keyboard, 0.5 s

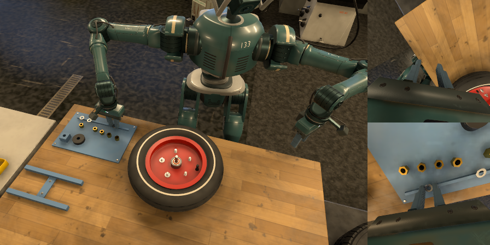R -266 866 715, 0 100 0, -95 0 33, 20. L 440 699 529, -1 100 0, -83 -1 -56, 39. Base. Camera 894, 4 76 65, 100 -5 0

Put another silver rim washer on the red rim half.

R> d41 r82 s34 x20
